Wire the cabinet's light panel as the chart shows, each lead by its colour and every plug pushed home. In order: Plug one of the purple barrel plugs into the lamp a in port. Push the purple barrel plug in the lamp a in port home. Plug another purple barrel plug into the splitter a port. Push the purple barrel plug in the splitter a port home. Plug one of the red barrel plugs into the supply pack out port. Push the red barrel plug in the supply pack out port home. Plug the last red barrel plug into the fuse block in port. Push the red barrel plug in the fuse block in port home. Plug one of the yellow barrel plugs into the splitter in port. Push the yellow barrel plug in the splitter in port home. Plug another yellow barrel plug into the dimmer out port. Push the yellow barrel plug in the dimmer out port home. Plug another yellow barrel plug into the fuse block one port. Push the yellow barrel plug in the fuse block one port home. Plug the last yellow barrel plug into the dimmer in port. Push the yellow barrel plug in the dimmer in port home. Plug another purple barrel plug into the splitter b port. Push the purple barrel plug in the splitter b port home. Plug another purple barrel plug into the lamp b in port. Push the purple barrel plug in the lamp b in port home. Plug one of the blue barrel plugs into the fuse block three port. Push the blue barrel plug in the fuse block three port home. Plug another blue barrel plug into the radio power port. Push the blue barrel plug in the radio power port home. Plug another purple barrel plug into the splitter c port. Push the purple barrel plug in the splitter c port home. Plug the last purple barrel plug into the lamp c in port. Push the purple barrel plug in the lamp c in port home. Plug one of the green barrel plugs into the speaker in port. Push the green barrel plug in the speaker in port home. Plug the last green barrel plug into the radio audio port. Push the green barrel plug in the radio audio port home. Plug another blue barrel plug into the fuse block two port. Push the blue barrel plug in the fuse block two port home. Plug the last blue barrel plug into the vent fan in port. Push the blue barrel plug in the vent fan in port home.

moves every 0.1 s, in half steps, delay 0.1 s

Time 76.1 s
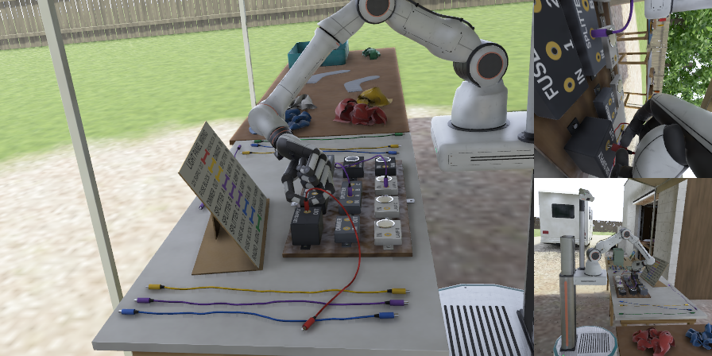C521 R511647580479561423596500473000t525554655i526580657m510564589r486561579l469559572e568535643

R504504505i502490495
hold
R502502503
hold
hold
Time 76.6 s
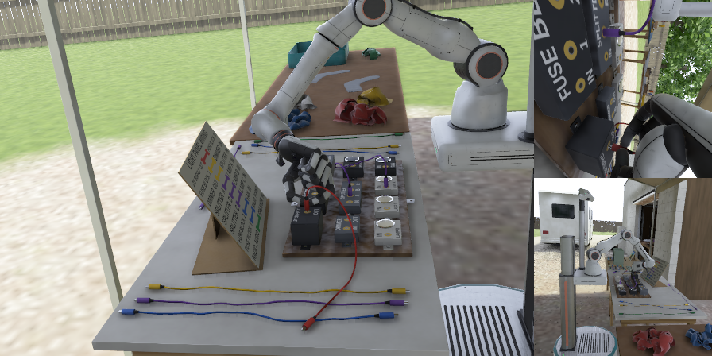C521 R511647581478554419596500473000t525554654i526580657m510564589r486561579l469559572e567537645

R501502502
R502504503
R502506503
R502508503
hold
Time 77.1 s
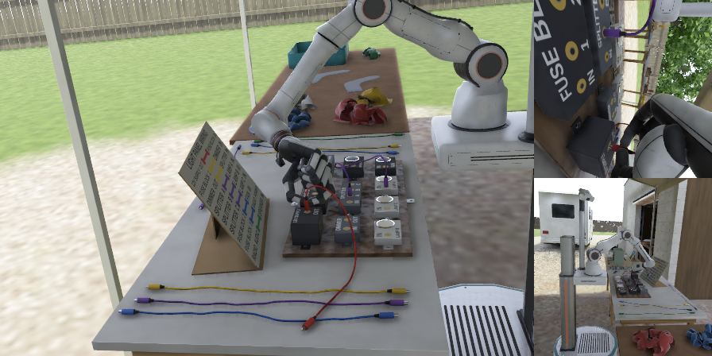C521 R510647581478554419596500473000t525554654i526580657m510564589r486561579l469559572e566537645

hold
hold
R503502500t504515492i503486492r500500501l501500501
R503500500t503513494i502488494l500500501
Rt501504498i501496498r500500499l500500501
R502500503t500499500i500501500r500500499l500500499
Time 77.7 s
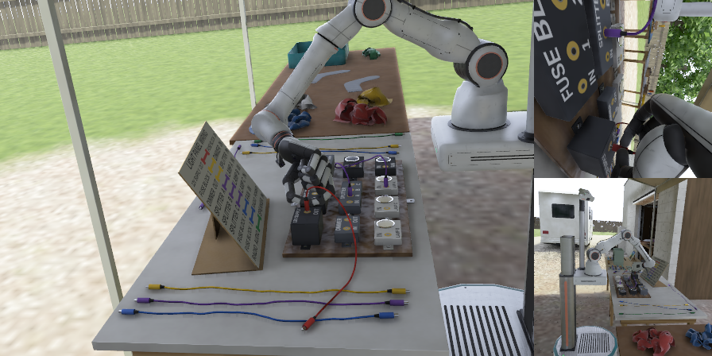C521 R510648581478554419596500473000t525555654i526581657m510564589r486561580l469559572e566537645

Rt500498500
Rt500497500i499502500
Rt500497500i499503500
Rt500495500i499505500m500499502r500499502l501499502
Ri500503500m500499508r500496505l501498505
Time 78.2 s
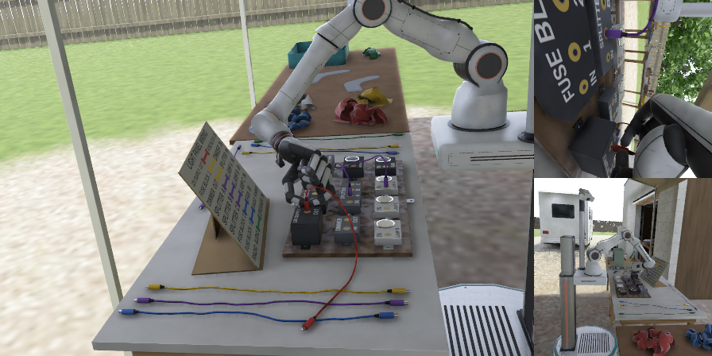C521 R510648581478554419596500473000t524552654i525583657m510564589r486561579l468559571e566537645

Rm500497510r500499507l501497508
Rm499498510r500496507l501498505
R502496499m499500508r500499508
R500496493r500499507l501500502
R499496488m500501503
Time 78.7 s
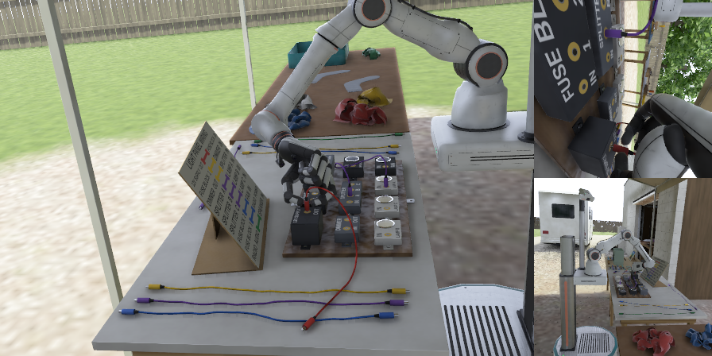C521 R510648581478554419596500473004t524548654i525586657m509561600r486557587l469556579e566537645

R500498493m500500502l500500502
Rr500500501l500500502
R501498502l500500502
Rt500505500i500494499l501499504
hold
Ri500495500
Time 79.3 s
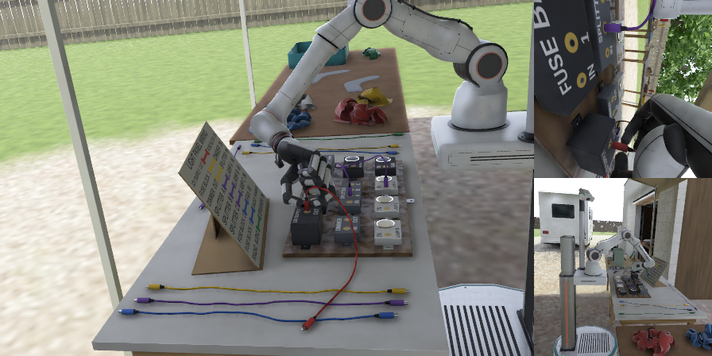C521 R510648579478554419596500473003t524549654i525585657m509561605r486557593l469556583e566538644

Rt500498500i500499500
Rt500504497i501494496m500501498r500500499l500500498
Rt502511494i503488493m500500496r500500496l501500496
Rt502517492i503484491m500500495
Rt502515493m500500495r500500496l501501496
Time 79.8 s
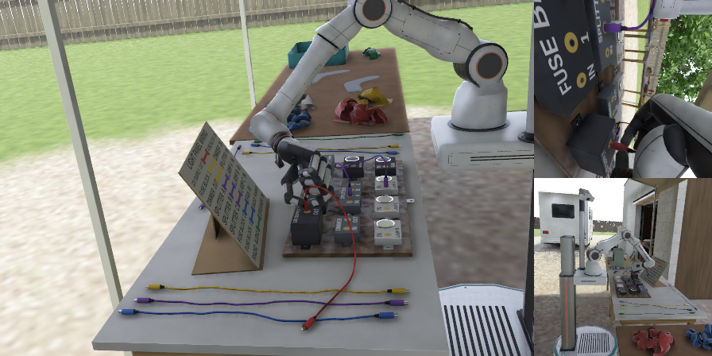C521 R510648579478554419596500473000t525552653i526581656m509562603r486557592l470555583e566538644

Rt502515493i503485492m500500495r500500496l501501496
Rm500500496r500500496
Rm500500496r499501496l500501497
Ri501484492m500500496r499501496l500501497
Rm500500496r499501496l500501497
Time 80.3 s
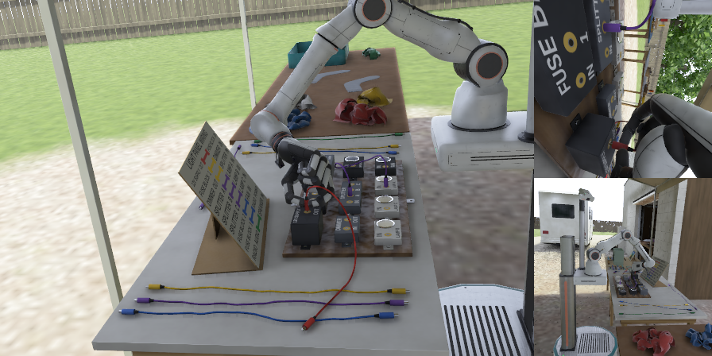C521 R510647579478554419596500473000t525554653i528581656m509562596r486557586l470557577e566538644

Rm500501496r500501496l500501497
hold
R500500503m500502498r500502498l500501498
R498500501
R498504501
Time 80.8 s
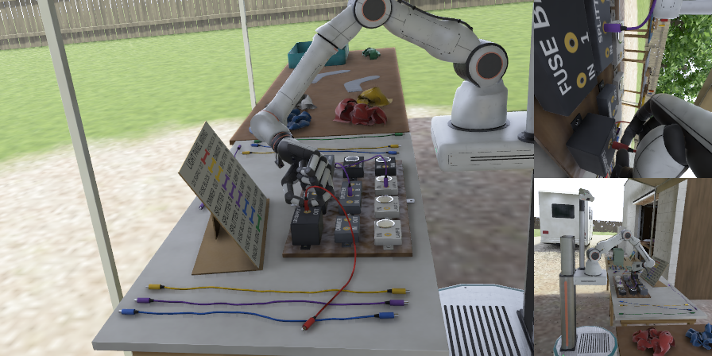C521 R510648579478554419596500473000t525553653i526580656m509563590r486558581l469558573e566538644

R498506501m500501499r499502499l500501499
R498508501
R498512501
R501516502
R501518502
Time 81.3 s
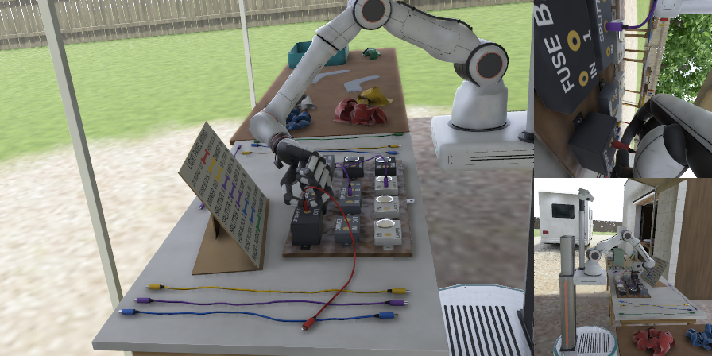C521 R509648579478554419596499473000t525554653i526581656m509564589r485561580l469560572e565539644

R501518502
hold
hold
hold
R502508503
R505502504
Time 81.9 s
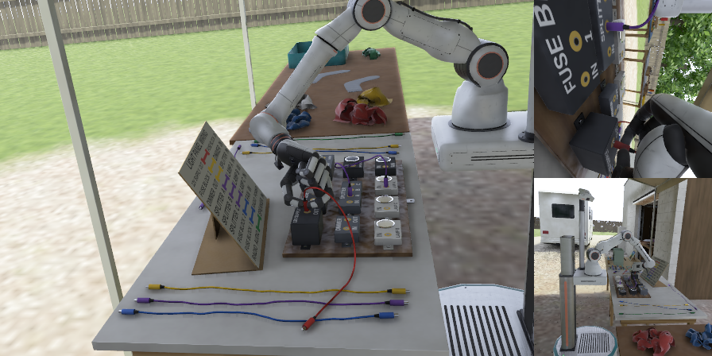C521 R509649579477554419596499473000t524554652i526581656m509565589r485561579l468560572e565539644

R504502502
hold
hold
hold
R504504502
R504508502
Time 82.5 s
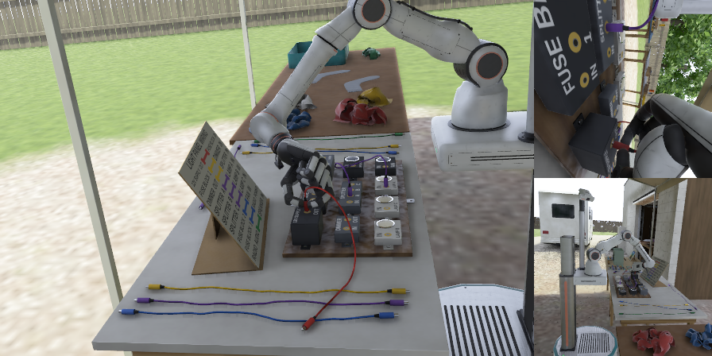C521 R509648579478554419596500473000t524554653i526581656m509565589r485561579l468560572e566539644

R504510502
R504512502
R504514502
R503516500
R501514502
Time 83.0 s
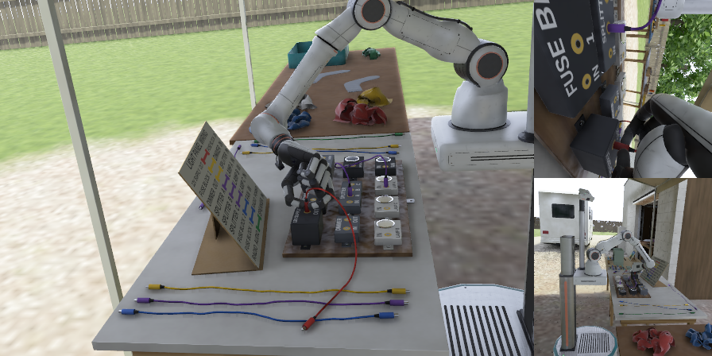C521 R510650579478554419596500473000t523554652i526581656m509565589r485561579l468560572e565539644

hold
R503514500
hold
hold
R503510500
R501506502
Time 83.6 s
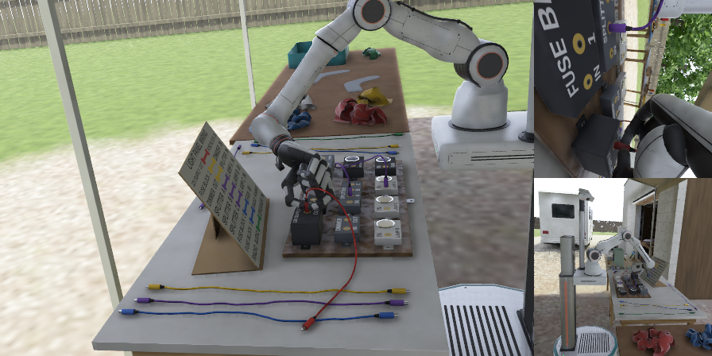C521 R510650580477554419596500473000t523554652i526581656m509565589r485561579l468560572e565539644

R500504500
R500502500
Rt502509496i502489494m500498504r500499502l501499502
Rt501499500i500499498m500499508r500499506l501497507
Rt501493502i499506501m500498514r500497512l502495509
Rt501492502i499506501l501497509
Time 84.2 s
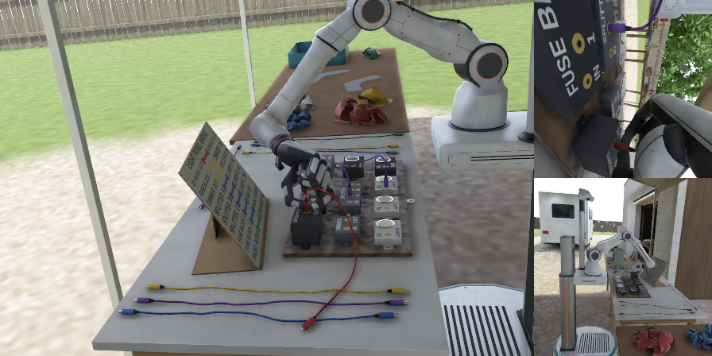C521 R510650579478554419596500473000t524553652i526582655m509563595r486559584l469557576e565539644

Rt500492502i499506501
Rt500496501i500502500m500500503r500500503
R504496502t500499500m500500503r500500502l501500502
R502496503t500499500i500501500
R504492509503500498500
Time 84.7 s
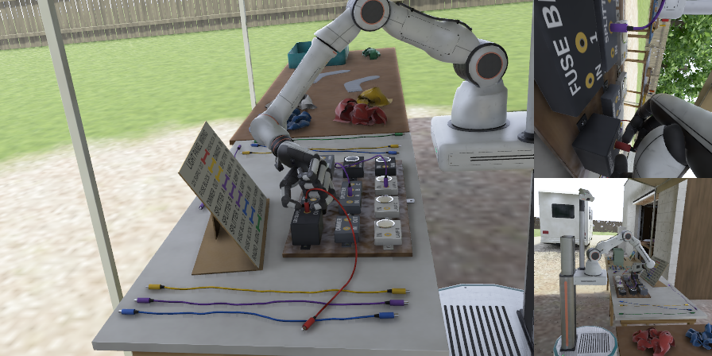C521 R509650579478554419596500473009t524545655i525589657m509562605r486557593l470555584e565539644

R507484517509500496500
R510470527518498497500
R512458536523496498500
R512450536527494503500
R512446533527490510500
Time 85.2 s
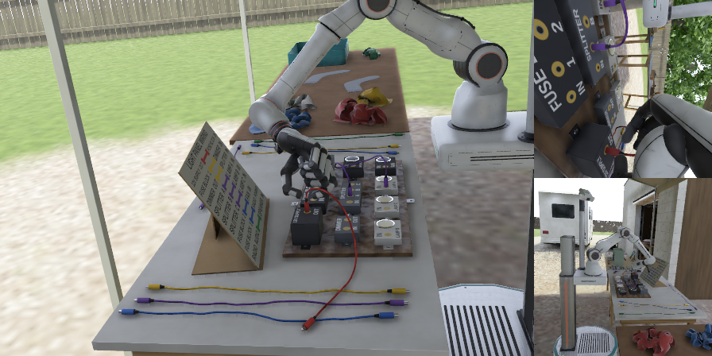C521 R512644586480565427597502475010t524544655i525590657m509562606r486558593l470555585e569533644

R509442526524484520500
R510440520520480525500
R509442516520478525500
R508444511519476523500
R507446500518476524500
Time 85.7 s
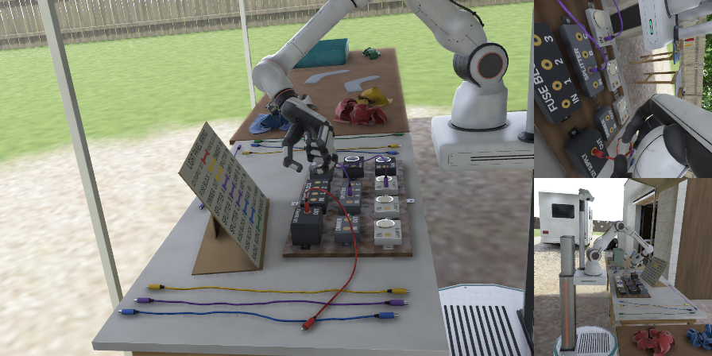C521 R514629593476575438597525493010t524544655i525590657m509562606r486558593l470555585e583517643

R508454487518476524500
R507464472518472521500
R506478464517470520500
R504492455516472518500
R503500450515470517500
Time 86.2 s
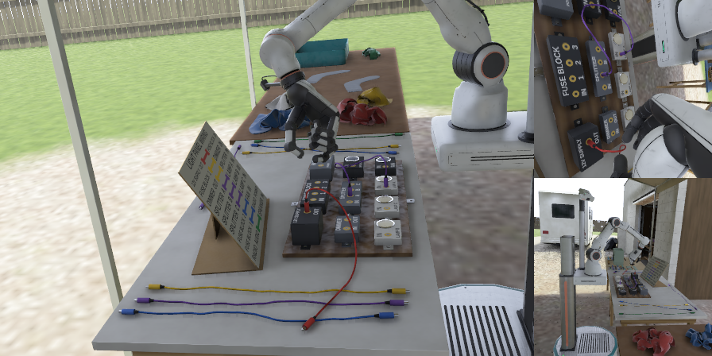C521 R515621587475579444588543522010t524544655i525590657m509562606r486558593l470555585e593510638

R504504448515470517500
R502506449515470517500
R505506449513470518500
R504506448513470518500
R505506449513472518500
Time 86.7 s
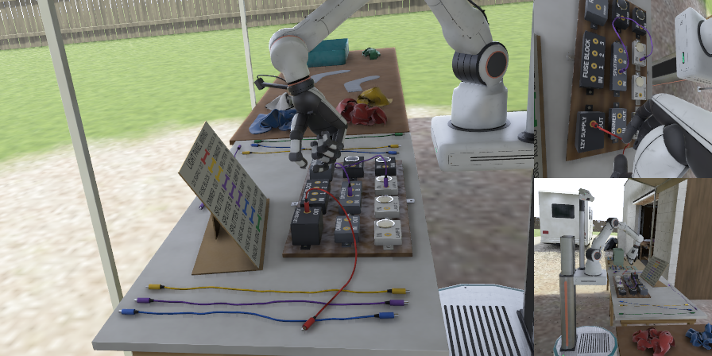C521 R515623573478583448569551552010t524544655i525590657m509562606r486558593l470555585e595511628

R502508449513470518500
R503506446513470521500
R503506446513470521500
R505508446511470519500
R503508446510470517500
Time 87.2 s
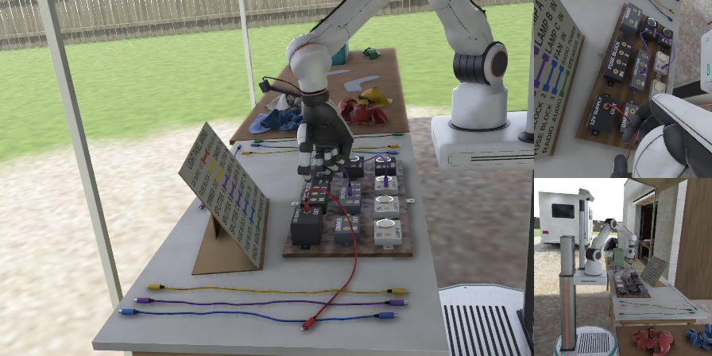C521 R515626558478585452541552575010t524544655i525590657m509562606r486558593l470555585e597513618

R504506445511470519500
R504508445511470519500
R505510442510470520500
R503508443510472520500
R505510442510470520500
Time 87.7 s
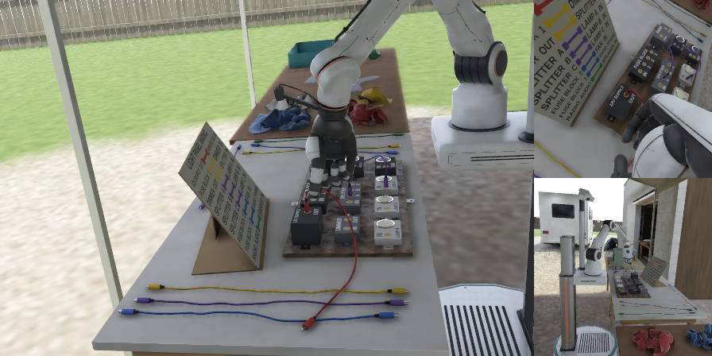C521 R515628543477586455509548587010t524544655i525590657m509562606r486558593l470555585e599517609

R504510440510468520500
R502512442509470519500
R502512439510470520500
R502514439510470520500
R502514439507470520500
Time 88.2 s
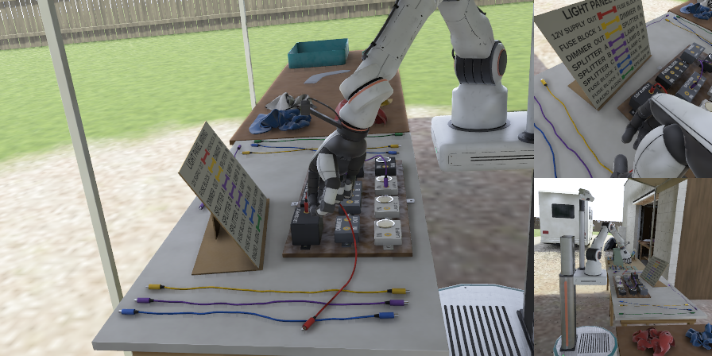C521 R515632528475587457478538590010t524544655i525590657m509562606r486558593l470555585e602522600

R502516439507468520500
R502516439509468519500
R504520440509470519500
R502524439508470521500
R502528439508468521500
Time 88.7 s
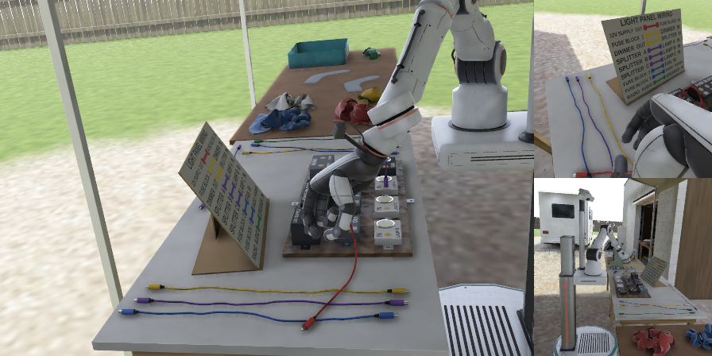C521 R515637509473586457444522580010t524544655i525590657m509562606r486558593l470555585e604529591

R501534440509468519500
R501540447510470517500
R501550454510472517500
R502556469507478512500
R501558482506484508500
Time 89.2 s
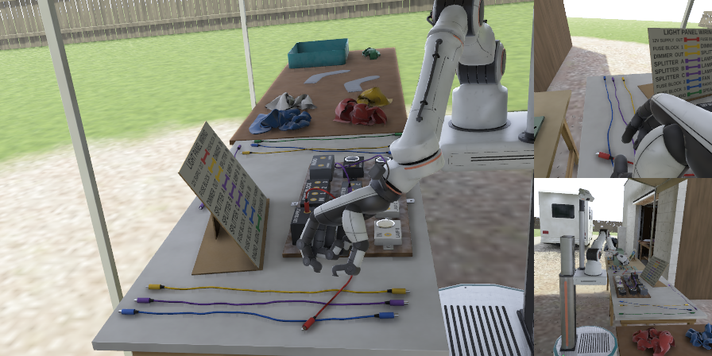C521 R515649493472587459422504562010t524544655i525590657m509562606r486558593l470555585e605540582

R500550493504490505500
R500536500
R501514504
R501502504
hold
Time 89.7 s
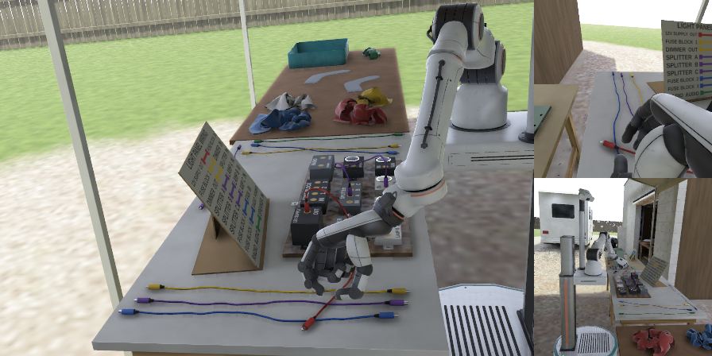C521 R515659491472587459418500557010t524544655i525590657m509562606r486558593l470555585e604547578

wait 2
R484512499500492500500t500503500i500497500
R469526495500482500500i500498499m500500499
R464534494500480500500t501506498i501494498m500500496r500500497l500501497
R465532493500478500500t500500499i500499500m499500500r500499500l500501500
R465532493498478501500t500503499i500496499m500500498r500500498l500501499
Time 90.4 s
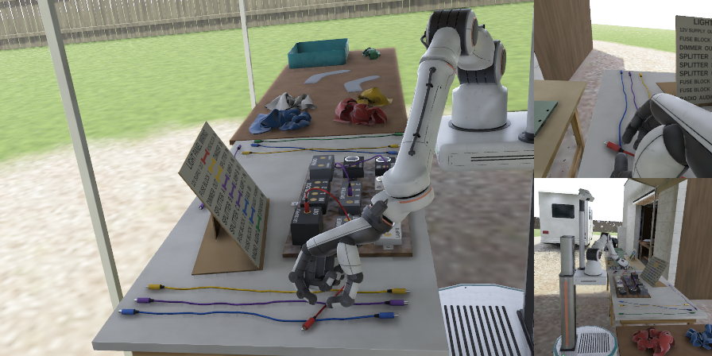C521 R510664490476587457413500549006t524547654i525587656m509562604r486558593l470555584e600551579

R466530495498480501500t500498501i500501501m500500502r500500502l500500502
R480524497498488501500t500501500i500498499r500500501l501500500
R494512499t500498501i500501501l501499501
R501510502
R501508502
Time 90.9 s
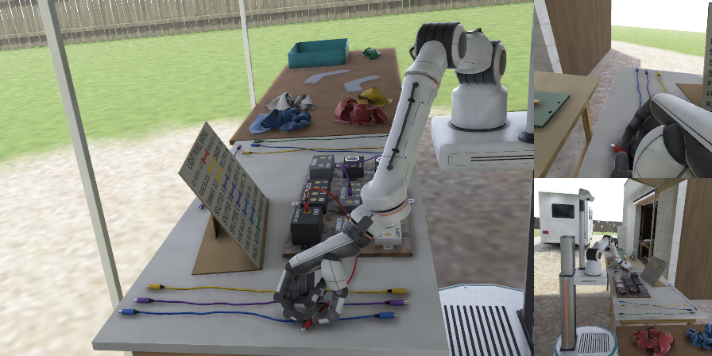C521 R504671488482587454407500536004t525548654i525585656m509561605r486557593l470556584e595557580

R501504502
hold
hold
Rt500505500i500495500
hold
hold
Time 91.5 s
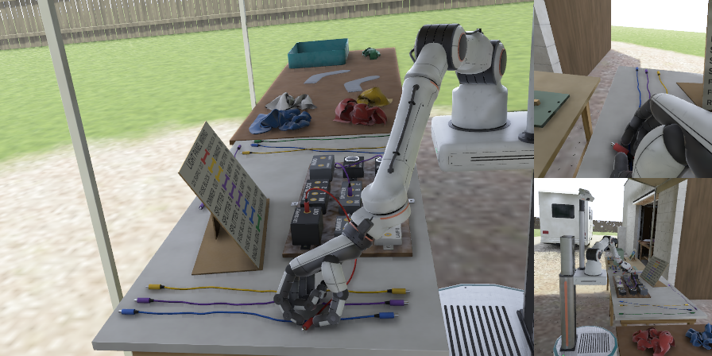C521 R504672488482587453407500536005t525547654i525586656m509561605r486557594l470555585e594557579

Rt500498500i501495500
Rt500501499i501497498r500500499l500500499
Rt500506497i501493496m500500496r500500496l500501497
Rt501511496i502491495l501500496
Rm500500495r500500496l501501496
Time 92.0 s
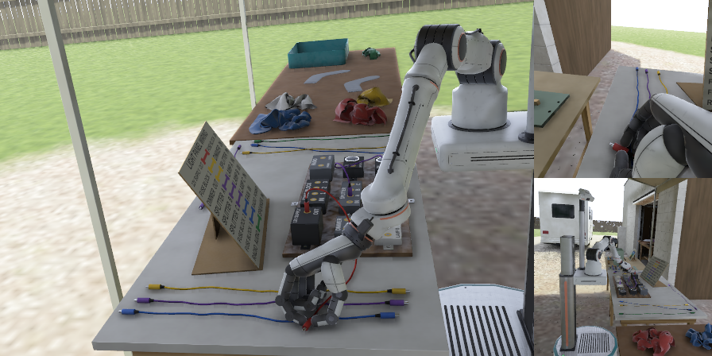C521 R504672488482587453407500536000t525551653i526580655m509562604r486557592l470555583e594558579

R501500502i501492497m500500495r500500496l501501496
Rr500501496
Rt501509497m500500496r500501496l501501497
Ri502491496m500500496r500501496l500501497
R501498502
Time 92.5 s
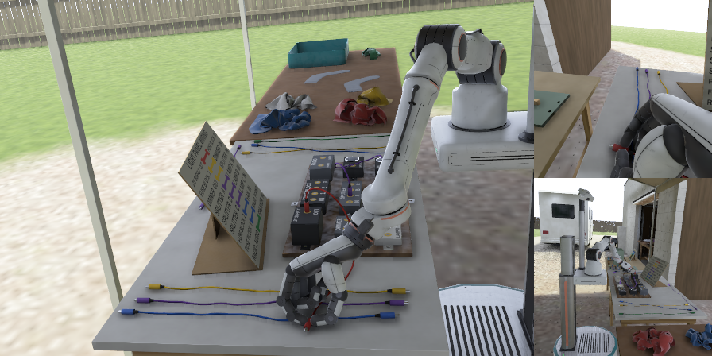C521 R504672488482587453407500536000t525553654i526579656m509562597r486557586l470557578e594558579

R501496502t501509496m500500496r500501496l500501497
R501490502m500501496l500501497
R501482502t500506497i500494497
R502476503t500503498i500497498m500501497r499502498l500501498
R505472506m500502498
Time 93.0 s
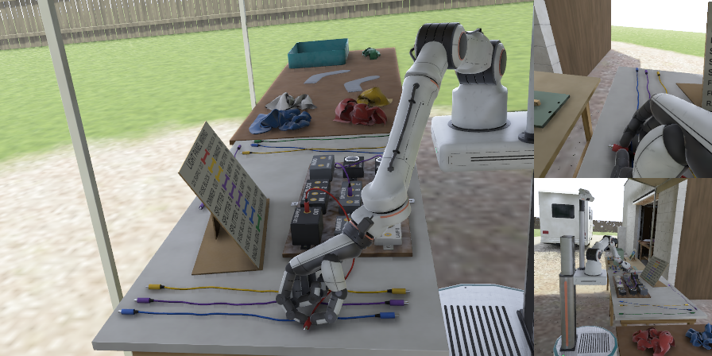C521 R504671488482587453407500536000t525553654i526579656m509563590r486558581l469559573e595556580

R506472508r499502499
R507472510t501504499m500501500r500502499
R506480508
R504488505
hold
